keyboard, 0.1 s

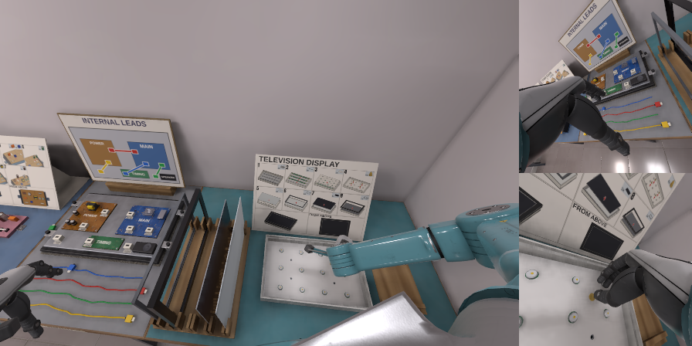R 258 712 314, 0 100 0, 62 0 79, 14, tips 15 32 124, 24 61 126, 6 62 126. L -448 505 132, 0 100 0, 35 0 -94, 96, tips 15 12 123, 21 -106 124, 4 -106 125. Base. Head -20 45. Camera 751, 0 70 71, 100 0 0

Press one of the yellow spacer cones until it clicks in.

R> f3 x1
